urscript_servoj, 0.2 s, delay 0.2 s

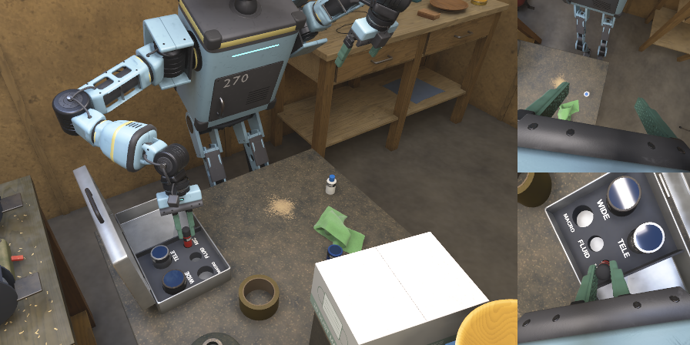R joints 91 75 -81 113 63 -69 55, 487 -414 80, 33 -7 -94, -20 -98 0, 21. L joints 153 17 -114 65 -33 115 -132, 464 134 443, -42 -1 -91, -1 100 -1, 110. Torso joints 437. Base. Camera 1238 -627 930, -66 39 -65, 51 86 0
servoj([1.5817, 1.3027, -1.4124, 1.9677, 1.1079, -1.1970, 0.9520]) # right
rq_move(206) # right
servoj([2.6727, 0.2933, -1.9896, 1.1297, -0.5720, 2.0074, -2.2969]) # left
rq_move(0) # left
set_torso([0.437])
set_base([0.000, 0.000, 0.0000])

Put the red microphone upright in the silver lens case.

servoj([1.5639, 1.2961, -1.4184, 1.9575, 1.0918, -1.1777, 0.9575]) # right
rq_move(214) # right
set_base([0.000, 0.000, -0.0001])
